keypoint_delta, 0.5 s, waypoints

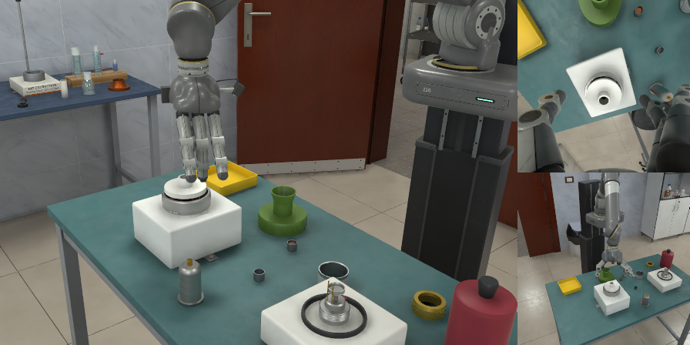R -120 431 1066, 1 100 0, 27 0 -96, 130, tips 0 -79 176, 30 122 159, 0 74 178, -30 125 157. Camera 627, 1 40 92, 100 -2 0

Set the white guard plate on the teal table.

R479500491514500489481499510t500508500i500502498m500493500r500501500
